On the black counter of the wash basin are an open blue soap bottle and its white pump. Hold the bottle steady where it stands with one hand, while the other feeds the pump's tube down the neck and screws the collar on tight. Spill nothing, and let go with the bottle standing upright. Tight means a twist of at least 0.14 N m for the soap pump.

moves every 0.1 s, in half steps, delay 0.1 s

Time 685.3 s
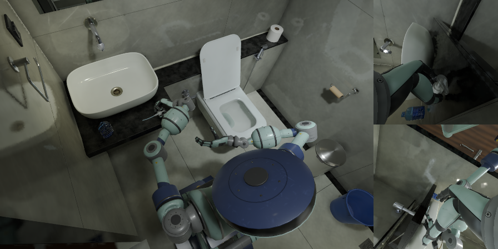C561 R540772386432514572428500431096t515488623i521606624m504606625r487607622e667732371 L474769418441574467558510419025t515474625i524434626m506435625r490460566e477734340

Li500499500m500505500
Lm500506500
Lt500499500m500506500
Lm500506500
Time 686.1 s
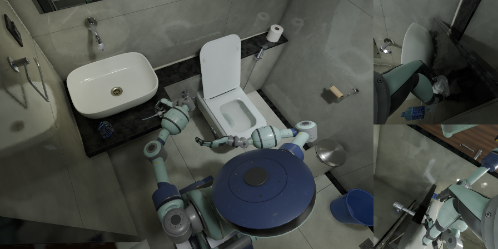C561 R540772386432514572428500431096t515488623i521606624m504606625r487607622e667732371 L474769418441574467558510419020t515474624i524436625m506442626r490460566e477734340

Lt501486496i499507498m500508496r500500497
L503492495i499506498r500500497
L503484495m499507497r500500497e509482508
L501472496502500499500r500500497e503470510
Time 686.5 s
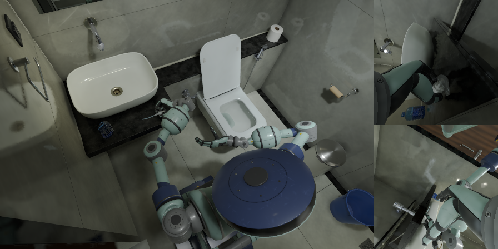C561 R540772386432514572428500431096t515488623i521606624m504606625r487607622e667732371 L474769418441574467558510419019t516473624i524437625m507443625r490460562e477734340

L496460495503500495500e494462506
L486450490503500484500r500499497e477462499
L476440483511500474500e454470487
L461434477521496468500t501485496i499507498e437484472
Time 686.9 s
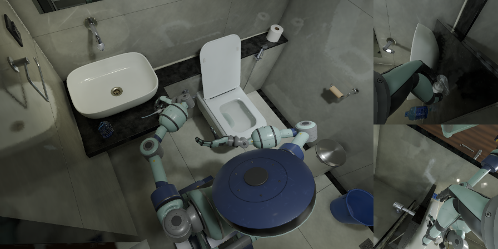C561 R540772386432514572428500431096t515488623i521606624m504606625r487607622e667732371 L473761418445577469558509419018t516473624i524436625m506443625r490459558e472726340

L445430473533490464500t501483496i499508498m500508496r500499499e427492462
L433430473540480468500t501481495m500509496
L430434476544472474500t501480494i498509497r500499499
L430438476543468478500r500499499
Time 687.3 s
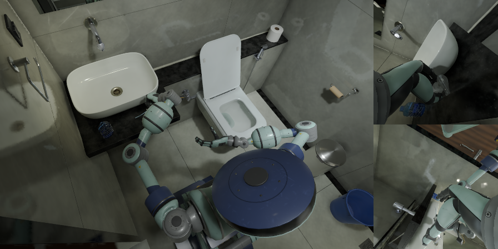C561 R540772386432514572428500431096t515488623i521606624m504606625r487607622e667732371 L462747414468594486566512426018t516473624i524436625m506443625r490458556e455724331

L428438472543466478500t500487497i499506498m499507497
L427438468543466478500
L428440464541466479500
L429440460540468479500e468504464
